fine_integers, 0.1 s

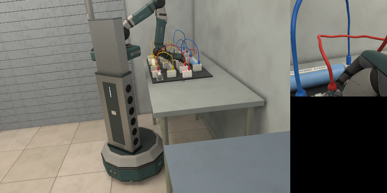R 397 -314 882, 72 -8 -68, 4 -98 17, 1, tips 20 35 123, 17 57 126, 6 45 63. Base. Camera -1233 -1172 1371, 72 57 -39, 58 -81 -10
39718,-31394,88197,27593,1611,11780,131,1979,3514,12332,1652,5742,12591,606,4548,6274,0,0,0

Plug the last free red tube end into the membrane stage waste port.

39704,-31359,88170,27609,1613,11773,0,1980,3403,12337,1638,5844,12589,603,4554,6271,-2,0,-5
